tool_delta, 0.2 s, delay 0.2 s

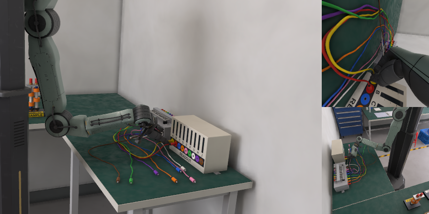R 64 612 1705, 75 59 30, -46 13 88, 0, tips 20 45 149, 23 63 151, 8 52 81, -13 49 73. Base. Camera 663, 2 26 97, 100 -8 0

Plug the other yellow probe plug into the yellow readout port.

R495501507500500500501t503531487i505469485m500501496r500502496 B500500500
